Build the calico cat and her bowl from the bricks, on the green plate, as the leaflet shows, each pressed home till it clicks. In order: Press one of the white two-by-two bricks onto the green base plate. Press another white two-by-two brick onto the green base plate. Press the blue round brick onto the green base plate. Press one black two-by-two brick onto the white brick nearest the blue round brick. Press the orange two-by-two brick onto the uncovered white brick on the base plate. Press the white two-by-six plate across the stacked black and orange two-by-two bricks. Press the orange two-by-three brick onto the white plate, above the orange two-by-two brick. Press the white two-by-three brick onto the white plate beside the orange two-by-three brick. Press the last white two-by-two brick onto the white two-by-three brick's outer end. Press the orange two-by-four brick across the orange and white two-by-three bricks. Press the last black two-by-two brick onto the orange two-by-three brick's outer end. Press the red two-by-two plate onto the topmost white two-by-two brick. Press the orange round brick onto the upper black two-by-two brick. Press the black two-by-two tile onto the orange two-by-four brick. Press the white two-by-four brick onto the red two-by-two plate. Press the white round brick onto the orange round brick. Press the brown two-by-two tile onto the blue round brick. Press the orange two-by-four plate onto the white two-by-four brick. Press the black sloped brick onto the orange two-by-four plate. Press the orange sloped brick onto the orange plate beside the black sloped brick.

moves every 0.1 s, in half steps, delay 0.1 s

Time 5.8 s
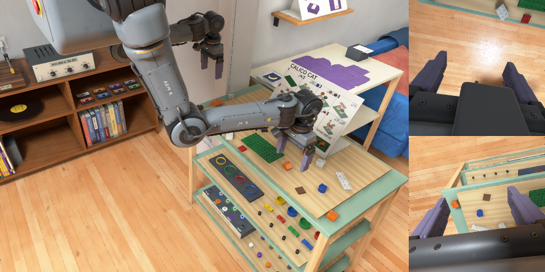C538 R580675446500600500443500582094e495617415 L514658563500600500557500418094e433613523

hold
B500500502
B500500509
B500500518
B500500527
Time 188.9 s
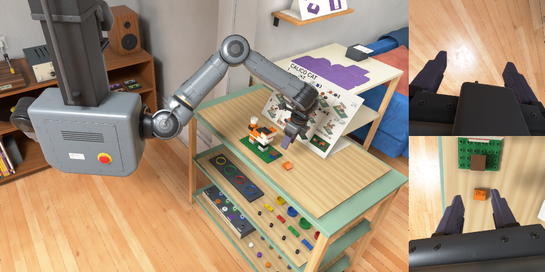C538 R595710507488599511568500573044e533611511 L379787608500600500600500493094e360742520

R517562485504534502500
R509548491502520500500
R502532496
R500516500
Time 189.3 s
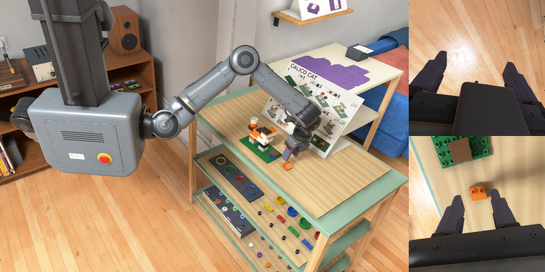C538 R598723503489598517585500552044e540617506 L379788608500600500600500493094e360742520

R500506500500500500500
hold
hold
R500512500
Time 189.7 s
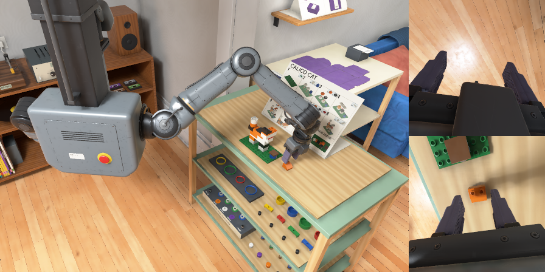C538 R599725503489598517585500552044e541618506 L379787608500600500600500493094e360742520

R500526500
R500534500
R502532500e510514497
R502528500e508510495
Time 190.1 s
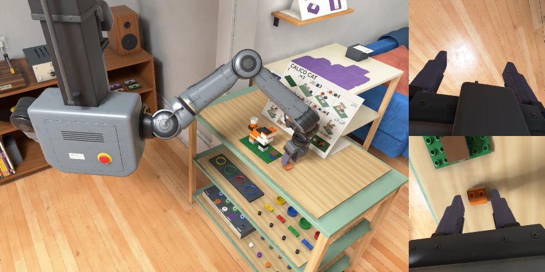C538 R599730503489598517585500552044e542620507 L379787608500600500600500493094e360742520

R500518502
R500510500
hold
hold
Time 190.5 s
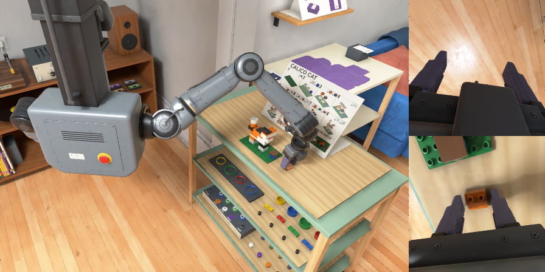C538 R599735503489598517585500552044e544622506 L379787608500600500600500493094e360742520

R500500500500500500475
hold
hold
hold
hold
